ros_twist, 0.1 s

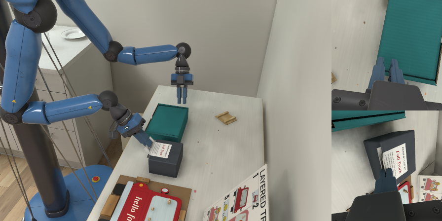R 377 -276 100, 58 -26 -77, 71 -31 64, 0. L 560 -43 117, -10 -50 -86, -92 39 -12, 13. Base. Camera 307 -1108 853, 13 80 -59, 99 -17 0

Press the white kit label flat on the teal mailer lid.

right_twist: {linear: {x: 0.027, y: -0.012, z: 0.081}, angular: {x: 0.00, y: 0.00, z: 0.00}}
right_gripper: {position: 0.000}
left_twist: {linear: {x: 0.000, y: 0.000, z: 0.000}, angular: {x: 0.00, y: 0.00, z: 0.00}}
left_gripper: {position: 0.013}
cmd_vel: {linear: {x: 0.000, y: 0.000}, angular: {z: 0.00}}
